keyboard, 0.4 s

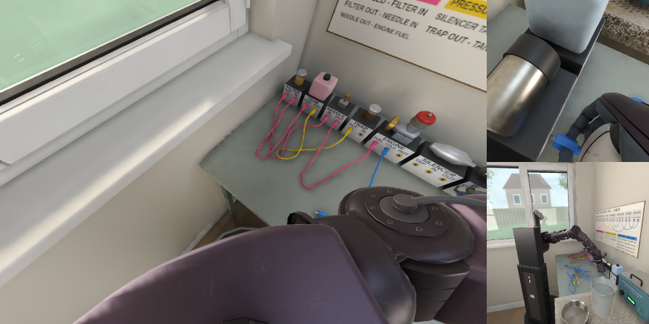R 611 493 154, -15 80 58, 62 53 -58, 2, tips 14 29 89, 15 49 91, 5 38 52, -9 37 47, -19 36 43. Base. Head -19 62. Camera 522, 0 88 47, 100 0 0

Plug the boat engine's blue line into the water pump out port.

> d6 w7 e1 l1 x2 thumb 1 7 -5 index 1 -5 -5
